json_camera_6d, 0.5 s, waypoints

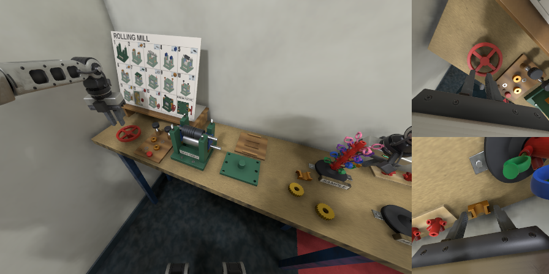R 575 86 526, 8 43 90, -86 -43 28, 59. L -363 -61 566, 0 72 69, 100 -1 0, 24. Base. Camera 1291, 0 -72 -70
{"right": {"position": [0.575, 0.086, 0.526], "rotation": [-0.504, 0.797, -0.333, -0.859, -0.426, 0.283], "gripper": 0.059}, "left": {"position": [-0.363, -0.061, 0.566], "rotation": [-0.009, -0.694, 0.720, 1.000, -0.010, 0.003], "gripper": 0.024}, "base": [0.000, 0.000, 0.000]}

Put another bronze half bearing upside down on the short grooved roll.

{"right": {"position": [0.575, 0.087, 0.527], "rotation": [-0.504, 0.797, -0.332, -0.859, -0.426, 0.283], "gripper": 0.020}, "left": {"position": [-0.363, -0.061, 0.566], "rotation": [-0.009, -0.694, 0.720, 1.000, -0.010, 0.003], "gripper": 0.024}, "base": [0.000, 0.000, 0.001]}
